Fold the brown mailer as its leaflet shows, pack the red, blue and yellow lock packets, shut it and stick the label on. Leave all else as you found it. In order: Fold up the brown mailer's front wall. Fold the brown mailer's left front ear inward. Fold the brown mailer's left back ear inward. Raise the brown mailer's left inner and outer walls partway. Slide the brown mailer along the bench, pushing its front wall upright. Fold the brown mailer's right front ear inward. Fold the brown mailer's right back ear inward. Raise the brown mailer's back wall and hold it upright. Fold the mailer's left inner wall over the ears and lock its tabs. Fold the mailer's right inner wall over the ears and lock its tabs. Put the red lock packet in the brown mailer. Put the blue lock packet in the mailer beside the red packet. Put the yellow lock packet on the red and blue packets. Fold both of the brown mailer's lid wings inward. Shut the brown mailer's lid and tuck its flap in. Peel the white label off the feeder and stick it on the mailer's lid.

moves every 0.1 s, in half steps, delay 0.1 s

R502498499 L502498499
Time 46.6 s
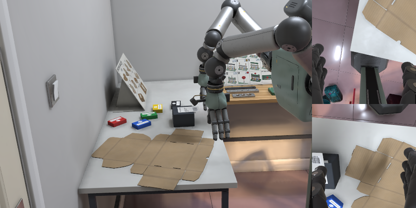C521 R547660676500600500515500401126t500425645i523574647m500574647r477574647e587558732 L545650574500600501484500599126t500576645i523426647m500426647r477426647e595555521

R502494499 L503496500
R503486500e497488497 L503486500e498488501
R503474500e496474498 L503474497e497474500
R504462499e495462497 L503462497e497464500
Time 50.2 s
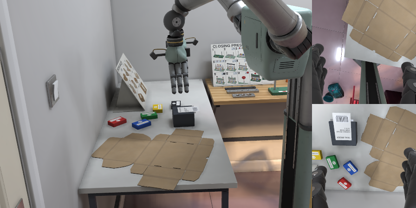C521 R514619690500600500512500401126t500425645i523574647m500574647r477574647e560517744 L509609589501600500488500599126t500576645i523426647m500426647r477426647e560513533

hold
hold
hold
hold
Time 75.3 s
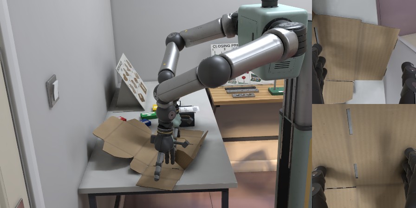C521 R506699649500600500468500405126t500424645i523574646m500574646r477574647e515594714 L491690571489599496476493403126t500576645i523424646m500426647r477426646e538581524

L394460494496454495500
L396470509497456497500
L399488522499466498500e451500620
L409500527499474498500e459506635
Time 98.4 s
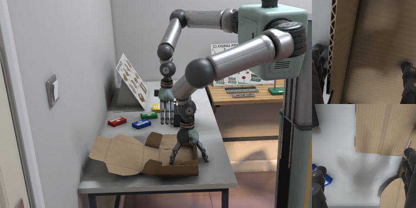C521 R496674671488599492519494402126t500424645i523574647m500573647r477574646e521568737 L521699606501600501401501484126t500575645i523426647m500426647r477427647e529587543

R488502484460456512500
R484502482458456513500e553522555 Lt500490504
R484502482457454514500e545522543
R484502482457454514500e532522528
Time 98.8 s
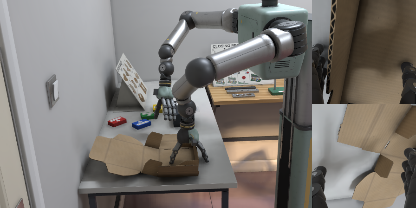C521 R493674667488590459551470419126t500424645i523574647m500573647r477574646e534573752 L521699606501600501401502484126t500575645i523426647m500426647r477427647e529587543

R487504482458454513500e516522512 Lt500491503
R484504482458454513500
R486506481458454513500
R484504482458454513500
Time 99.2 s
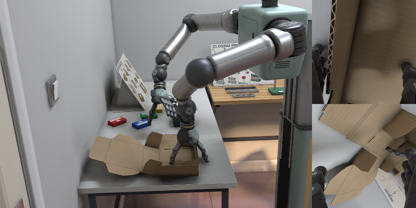C521 R490675663500572431577456454126t500424645i523574647m500573647r477574646e538577755 L521699606501600501401501484126t500575645i523426647m500426647r477426647e529587543

R486504481457454511500 Lr500499500
R485508476455460510500
R484528458455478497500
R485550444457498482500
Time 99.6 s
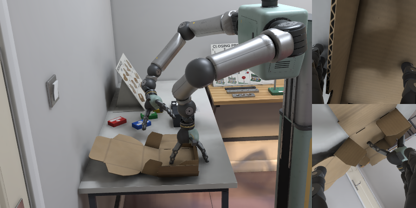C521 R487676658519547414589454495126t500424645i523574647m500573647r477574646e531586747 L521699606501600501401501484126t500575645i523426647m500426647r477425646e529587543

R492558451472506474500 Lr500502501
R499554469487506476500
R498530483497504487500
R502512493 Lt500491504r500502500
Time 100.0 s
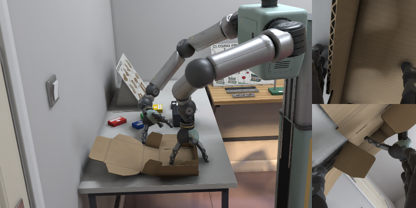C521 R485687650523527407580440503126t500424645i523574647m500573647r477574646e529606733 L521699606501600501401501484126t500575645i523426647m500426647r477425647e529587543

hold
R502500499502500499500
Lt500491503
R500500494
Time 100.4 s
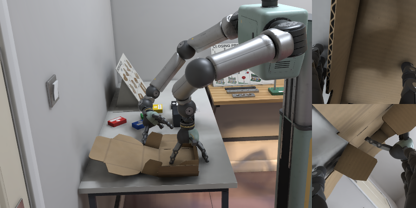C521 R485688650523527407579439502126t500424645i523574647m500573647r477574646e529608732 L521699606501600501401501484126t500575645i523426647m500426647r477427647e529587543

R501502480500502500500
R501502465500504500500 Lr500499500
R503502458500504500500
R503500458500504500500
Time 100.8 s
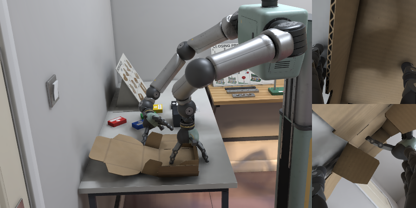C521 R485688645522527406579439501126t500424645i523574647m500573647r477574646e529609731 L521700606501600501401501484126t500576645i523426647m500426647r477426646e529587543

R504498459501504502500
R510496462500502506500 Lr500501501
R520492474496502511500
R533486487497502518500 Lt500492504
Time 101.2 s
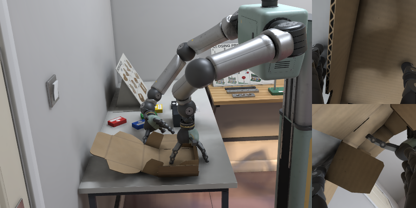C521 R487688637519527406581441500126t500424644i523574647m500573647r477574646e529610729 L521700606501600501401501484126t500576645i523426647m500426647r477425646e529587543

R539482493497502521500
R540482491494502521500t500502501
R540484491492504521500
R542484490490504519500t500504502
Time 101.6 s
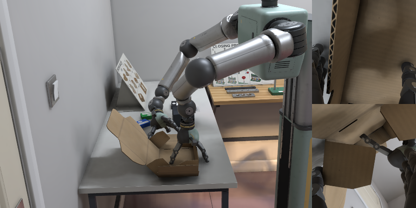C521 R494685636512527404589455499126t500422643i523574647m500573647r477574646e533608737 L521699606501600501401502484126t500576645i523426647m500426647r477426647e529587543

R545486490490502519500 Lr500502501
R542490490493500519500t500506503e512496516
R529498491497498521500 Lt500491503r500502500
R516504491497498521500t500507504 Lr500501500
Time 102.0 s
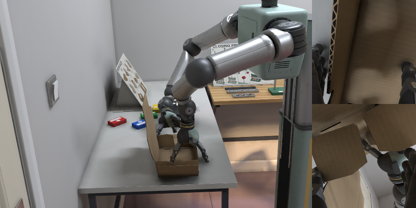C521 R502683635506524403595468498126t500421643i523574647m500573647r477574646e538607744 L521699606501600501401502484126t500576645i523426647m500426647r477426647e529587543

R510508494497498521500t500508504
R510510494499498520500t500509504
R509512495501498513500 Lt500492503
Rt500508503 Lr500499500
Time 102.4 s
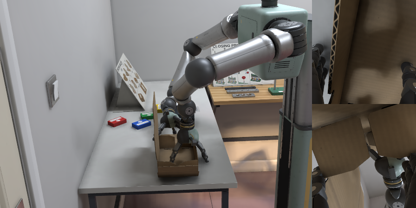C521 R503683635503523403598480498126t500424645i523575646m500573647r477574646e538607744 L521699606501600501401501483126t500575645i523426647m500426647r477427647e529587543

hold
R510512496501498507500i500498501
Lt500492503
Rt500504501
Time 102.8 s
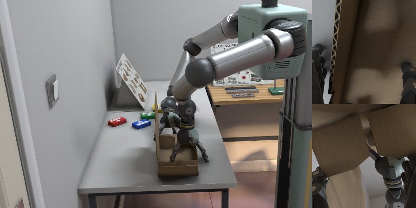C521 R503683635503524403598480498126t500426646i523575646m500573647r477574646e538607744 L521700606501600501401501483126t500576645i523426647m500426647r477426647e529587543

Rt500503501i500498501
R510514496501498510500
R509516498t500502501
R509516498501498510500
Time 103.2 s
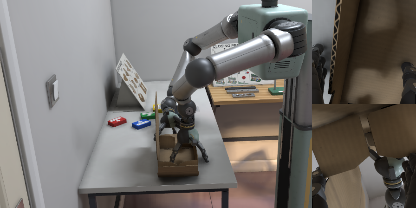C521 R503683634503524403598480499126t500426646i523574646m500573647r477574646e538607744 L521700606501600501401501483126t500576645i523426647m500426647r477426647e529587543

Rt500502501i500498501
Rt500502501
Rt500502501
Rt500502501 L506514492t500494501i500502500m500502500r500502500
Rt500502501 L506506492i500505500m500505500r500505500
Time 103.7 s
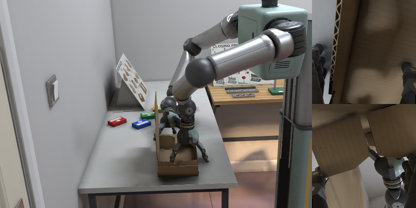C521 R503683635504524403598480499126t500425645i523574646m500573647r477574646e538607744 L521700606501600501401501483126t500576645i523426647m500426647r477426647e529587543

L508496491t500491501i500508500m500508500r500508500
Rt500502501 L509488492t500487501i500510499m500510499r500510499
L510476494501502492500t500486501i500510499m500510499r500510499
Ri500497502 L512440492500518494500t500489500i500510499m500510499r500510499
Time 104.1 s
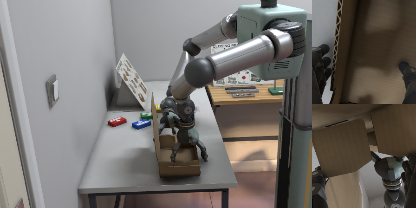C521 R503683634504524403598481499126t500425645i523575646m500573647r477574646e538607744 L522698605505600501401505484113t500568645i523437647m500437647r477437647e529587543

L511404485500530497500t500492500i500510500m500510500r500510500
L507386475t500494500i500511500m500511500r500511500e507420465
L504390459502496496500t500494499i500511500m500511500r500511500e518422447
L496418435506468492500t500493499i500512500m500512500r500512500
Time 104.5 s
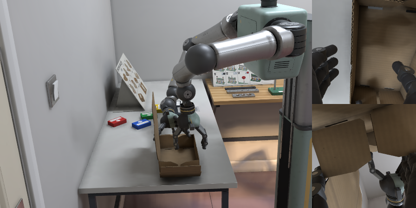C521 R503683634504524403598481500126t500424645i523575647m500573647r477574646e538607744 L524678601507600500400507497091t500558645i523449646m500449646r477449646e530574538

Ri500496501 L490450413509448489500t500491499i500512500m500512500r500512500
L484466403512440489500t500491500i500511500m500511500r500511500
L484474400512438489500t500490500i500505500m500505500r500505500
L485478404509438489500t500490500i500503500m500504500r500504500
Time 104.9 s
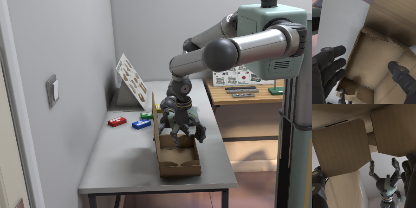C521 R503683634504524403598481500126t500424645i523574647m500573647r477574646e538607744 L520667583512599511409515461069t500550645i523463646m500463646r477463646e542567517

L485478404509440489500t500490500i500502500m500502500
L482486404509440489500t500497500i500503500m500503500r500503500e572500442
L481496405511440491500t500486499i500509499m500509499r500509499e568504453
L481508405511438491500t500498500i500500501m500500501r500500501e562510462
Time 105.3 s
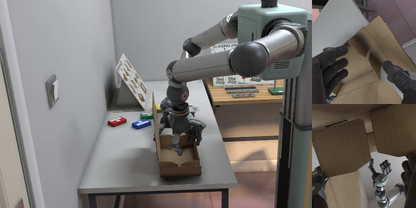C521 R503683634504524403598481500126t500424645i523574647m500573647r477574646e538607744 L516663562512596524437526427058t500541645i523465646m500466646r477465646e559567501

L481520405509438489500t500498500i500499500m500499500r500499500
L479526407509440489500t500501500i500496500m500496500r500496500
L480524411509442492500i500498500m500498500r500498500
L485518428508452493500
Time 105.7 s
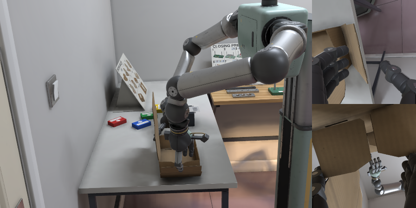C521 R503683634504524403598481500126t500424645i523574647m500573647r477574646e538607744 L511667542505593535479536409053t500537645i523466646m500466646r477466646e572570494

L492512451505468496500
L495506476502484499500
hold
hold
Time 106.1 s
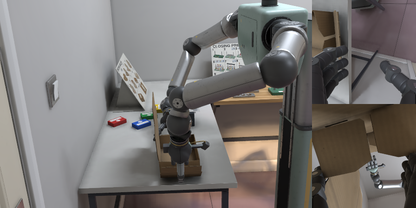C521 R503683634504524403598481500126t500424645i523574647m500573647r477574646e538607744 L509670532500592539499539408054t500537645i523465647m500465647r477465647e577572492

L503498503500500500500
L503502503503500500500
L507524502513498499500
L511548504527498500500
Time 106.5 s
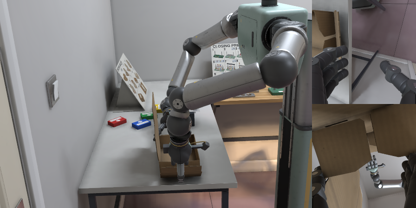C521 R503683634504524403598481500126t500424645i523574647m500573647r477574646e538607744 L509671533500591541499541409054t500537645i523465647m500465647r477465647e577573492

L516562512535498501500
L514560528535498501500
L508536554527498500500
L502506575514500501500
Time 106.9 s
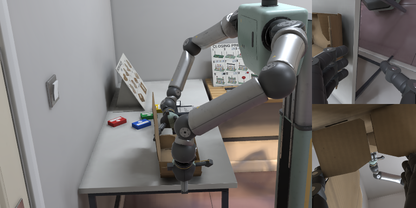C521 R503683634504524403598481500126t500424645i523574647m500573647r477574646e538607744 L512683537500579561501561421054t500537645i523465647m500465647r477465647e576580493

L501492587508500501500
L503492588508500501500
L501492587514500501500
L500492585518500500500e485516510
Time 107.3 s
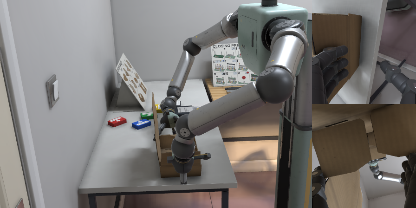C521 R503683634504524403598481500126t500424645i523574647m500573647r477574646e538607744 L512682555500574568501568426054t500537645i523465647m500465647r477465647e575584494

L499498586514500501500e482518513
L500504582508500501500e481520514
L502512562500500500500
L503522543493500501500
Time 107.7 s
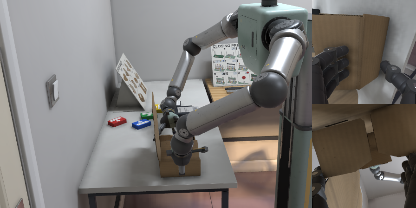C521 R503683634504524403598481500126t500424645i523574647m500573647r477574646e538607744 L511682573500567574501574433052t500537645i523466646m500467646r477467646e572588496

L503526524487500501500m500498500r500497500
L502524511487500501500m500498500
L502514506492500499500r500498500
hold
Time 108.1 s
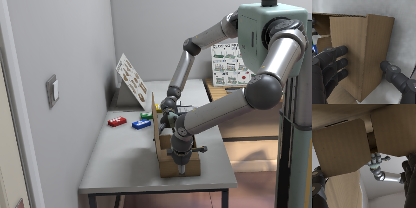C521 R503683634504524403598481499126t500424645i523574647m500573647r477574646e538607744 L511687577499572569501569428055t500537645i523465647m500465646r477465646e569590498

L503504500
Lr500499501
Li500501500
L501502502496500501500t500499500i500500501
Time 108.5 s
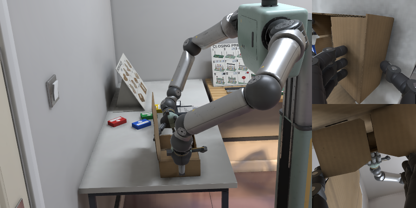C521 R503683634504524403598481499126t500424645i523574647m500573647r477574646e538607744 L511687577500572569501569428055t500537645i523464646m500464646r477463647e569590499

L502506509484500500500t500495500i500500501
L502510514472502501500i500500501
L502512511465502499500i500501499
L501512507462500499500t500496500i500501499
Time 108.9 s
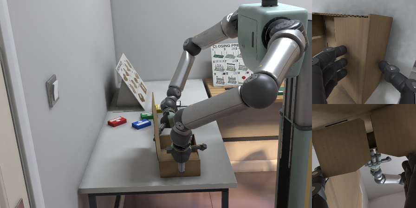C521 R503683634504524403598481499126t500424645i523574647m500573647r477574646e538607744 L511688579500581559500559419052t500534645i523463647m500464646r477463647e567590500

L503514503459500499500t500495500
L503516500457500500500
L503516500460500500500t500496500
L502514499460500500500t500496500e440494550
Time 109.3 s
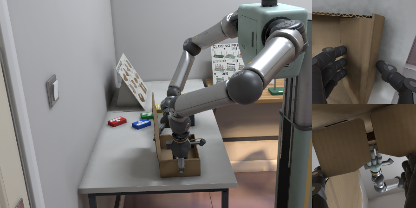C521 R503683634504524403598481500126t500424645i523574646m500573647r477574646e538607744 L511691580500594535501535406048t500529645i523464646m500464646r477463647e558588505

L500512497460500500500t500496500e438492554
L499512498463500500500t500496500e442494556
L500510497469500501500t500496500
L500504497476500500500t500496500
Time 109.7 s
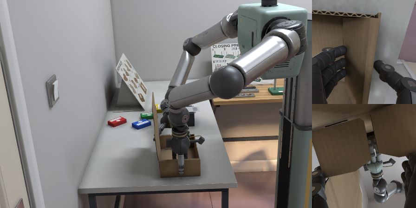C521 R503683634504524403598481500126t500424645i523574646m500573647r477574646e538607744 L511694579500600509501509400044t500525645i523464646m500463646r477463647e546587515

Rt500503500 L502502496486500499500t500496500
L503500495494500500500t500496500
L502500493t500496500
Rt500501501 L502500493t500496500i500500501
